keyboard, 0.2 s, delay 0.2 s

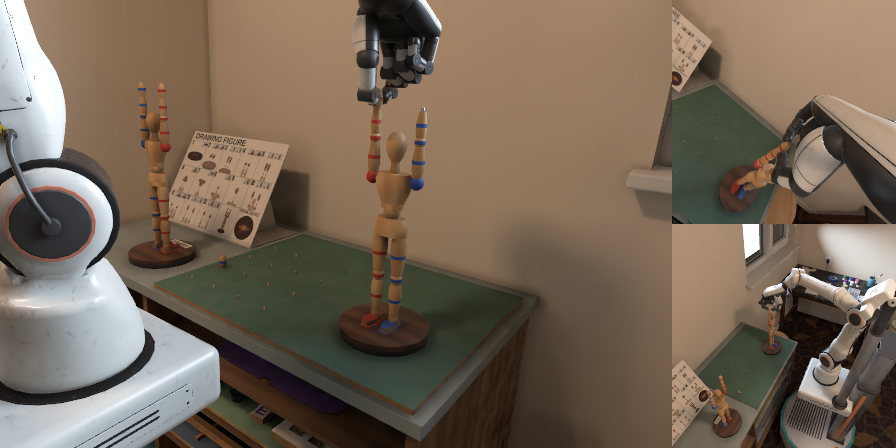R 72 36 778, 2 100 6, 48 -6 87, 8, tips 24 45 153, 25 86 156, 9 63 91, -14 60 80, -31 59 73. Base. Camera 435, 1 29 96, 100 -4 0

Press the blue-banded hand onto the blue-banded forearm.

> r11 w1 z6 middle 0 -1 5 ring 0 -1 0 little 0 1 -1
